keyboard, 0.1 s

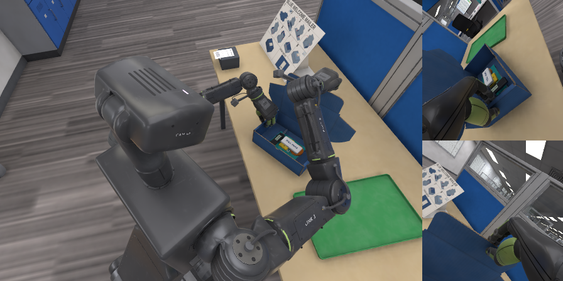R 345 569 610, 35 89 29, 66 -45 60, 0, tips 15 38 124, 24 50 125, 6 50 125, -10 43 56, -22 42 51. L 189 812 670, 13 99 11, -66 1 75, 3, tips 15 -37 124, 22 -55 125, 5 -55 125, -10 -42 56, -22 -42 50. Base. Camera 1664, -6 81 58, 100 7 0

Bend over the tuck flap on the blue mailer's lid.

R> a6 f1 s4 i3 l3 L> d1 f1 w1 x3
